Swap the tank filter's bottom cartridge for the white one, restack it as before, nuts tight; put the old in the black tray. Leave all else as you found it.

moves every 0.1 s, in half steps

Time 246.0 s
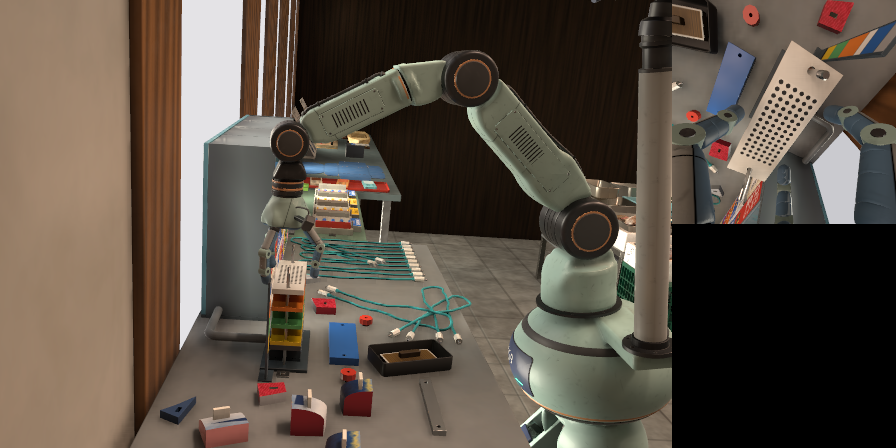C515 R481598554500600499400500501099t500442647i550529646m450529647e561503560

R516432500
R546440500
R574464502
R588498509
R590524519
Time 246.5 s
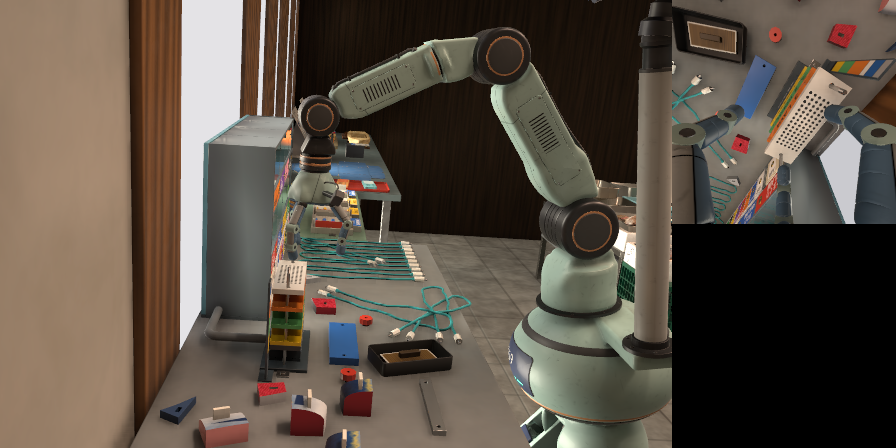C515 R495587554499600500400499501100t500442647i550529646m450529647e575491561

R575546534
R556562544
R532580533
R514594517
R504602505
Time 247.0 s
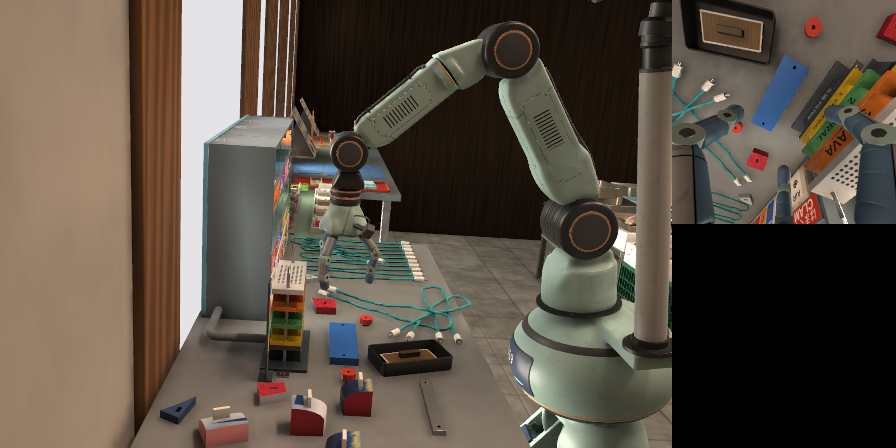C515 R508606562500600500400500501100t500442647i550529646m450529647e577490563

R502600501
R500588500
R500570500
R500546500
R500524500
